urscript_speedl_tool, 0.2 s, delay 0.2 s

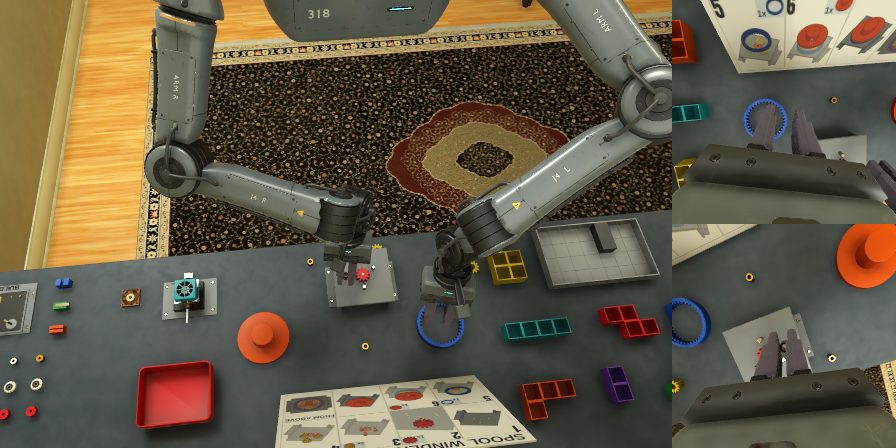R 36 1034 399, -2 95 -33, -100 1 7, 12. L 217 994 296, -5 93 -36, -99 0 16, 26. Base. Camera 1942, 1 89 45, 100 -1 0

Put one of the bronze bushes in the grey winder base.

speedl(in_tool([-0.012, -0.043, 0.065, 0.00, 0.00, 0.00]), a=5) # right
rq_move(238) # right
speedl(in_tool([0.000, 0.000, 0.000, 0.00, 0.00, 0.00]), a=5) # left
rq_move(185) # left
set_base([0.000, 0.000, 0.00])
